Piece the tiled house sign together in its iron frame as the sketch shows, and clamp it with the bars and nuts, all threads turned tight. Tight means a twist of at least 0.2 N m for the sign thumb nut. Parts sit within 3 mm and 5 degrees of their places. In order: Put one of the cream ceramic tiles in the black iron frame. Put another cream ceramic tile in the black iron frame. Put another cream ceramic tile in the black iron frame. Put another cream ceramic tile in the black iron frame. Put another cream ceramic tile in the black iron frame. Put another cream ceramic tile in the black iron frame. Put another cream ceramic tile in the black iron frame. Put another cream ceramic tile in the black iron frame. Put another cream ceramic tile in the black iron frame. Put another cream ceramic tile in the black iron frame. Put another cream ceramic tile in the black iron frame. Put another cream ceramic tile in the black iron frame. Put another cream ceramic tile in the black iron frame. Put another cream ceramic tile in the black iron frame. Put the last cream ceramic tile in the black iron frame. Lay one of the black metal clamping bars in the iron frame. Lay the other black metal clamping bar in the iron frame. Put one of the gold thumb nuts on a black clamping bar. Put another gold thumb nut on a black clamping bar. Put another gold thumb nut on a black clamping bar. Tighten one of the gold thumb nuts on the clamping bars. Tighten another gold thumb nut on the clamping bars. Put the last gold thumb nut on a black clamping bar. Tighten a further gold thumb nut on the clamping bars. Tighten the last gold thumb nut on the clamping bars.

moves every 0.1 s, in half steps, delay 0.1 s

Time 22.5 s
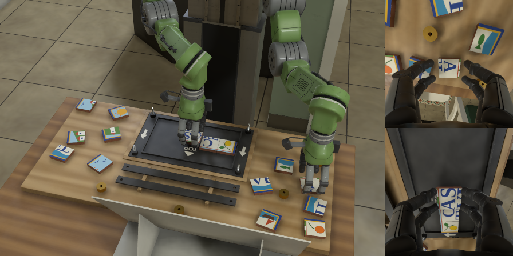C542 R497742509500600500524500597045t518470646i518531646m482531646r482470646e473687582 L574743467500600500506500600057t518536647i518463646m482464646r482536646e564697543

R501514502 L500514503
R504506502
R504502502
Lr500500501
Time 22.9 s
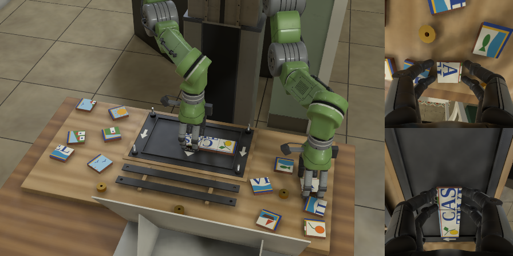C542 R498744509500600500524500597045t518470646i518531646m482531646r482470646e473688582 L574745468500600500506500600057t518536647i518464646m482464646r482536646e564698543

hold
Lr500501501
Rt500508498i500487498m500488498r500512498 Lt500497499i500502500m500502500r500498500
R500502503500498500500t500503499i500496499m500496499r500504499 L500502503500498500500t500494499i500505500m500505500r500495500
Rt500499500i500501500m500501500r500499500
Rt500499500m500501500r500499500 Lt500496500i500504500m500505500
